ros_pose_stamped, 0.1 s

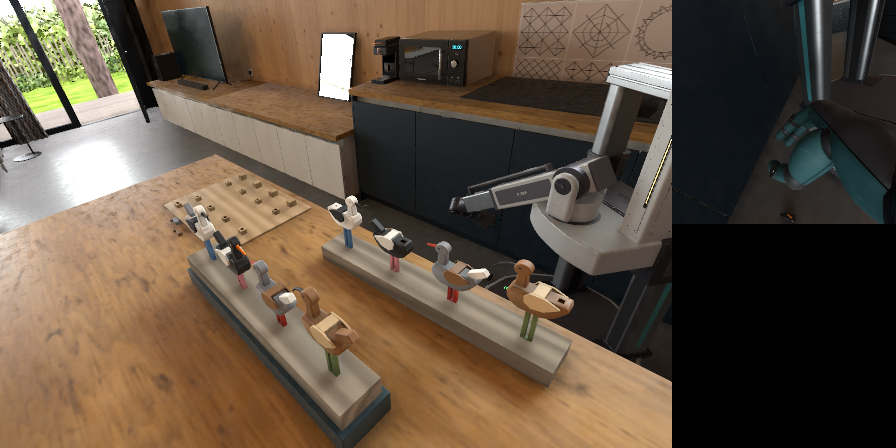R 43 -500 452, -63 -43 -64, -56 83 -1, 31, tips 15 25 122, 24 70 122, 7 71 123, -8 32 78, -18 32 70. Base. Camera 890 990 1541, -3 -84 -54, -99 11 -11
pose: {position: {x: 0.0429, y: -0.5001, z: 0.4525}, orientation: {x: 0.266, y: -0.867, z: 0.127, w: 0.402}}
gripper: {position: 0.0308}
thumb: {thumb_x: 0.0150, thumb_y: 0.0247, thumb_z: 0.1221}
index: {index_x: 0.0239, index_y: 0.0701, index_z: 0.1224}
middle: {middle_x: 0.0065, middle_y: 0.0708, middle_z: 0.1229}
ring: {ring_x: -0.0083, ring_y: 0.0317, ring_z: 0.0780}
little: {little_x: -0.0182, little_y: 0.0321, little_z: 0.0702}
base: {forward: 0.0000, left: 0.0000, turn_left: 0.000}

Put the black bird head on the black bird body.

pose: {position: {x: 0.0424, y: -0.4996, z: 0.4387}, orientation: {x: 0.266, y: -0.867, z: 0.127, w: 0.401}}
gripper: {position: 0.0307}
thumb: {thumb_x: 0.0151, thumb_y: 0.0249, thumb_z: 0.1221}
ring: {ring_x: -0.0083, ring_y: 0.0316, ring_z: 0.0776}
little: {little_x: -0.0179, little_y: 0.0323, little_z: 0.0707}
base: {forward: -0.0001, left: 0.0001, turn_left: -0.001}
